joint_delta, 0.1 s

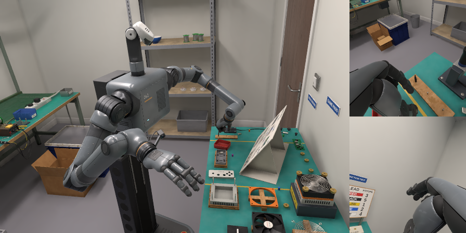R joints -14 39 42 133 -141 58 -150, 500 -417 442, 68 -2 -74, 66 -42 62, 96, tips 17 -13 122, 29 106 123, 6 107 125, -18 107 121. L joints 0 80 -28 97 -117 94 26, 310 499 93, 19 40 -90, 98 1 21, 10, tips 17 -28 124, 25 -65 125, 6 -44 75, -13 -41 66. Torso joints 774. Base. Camera 759 -889 910, -46 77 -44, 87 48 -8

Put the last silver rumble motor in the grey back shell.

Ri500500500m500500500r500500500 L526499469468448480408499t500500500i500501500m500500500r500500500 B500500500
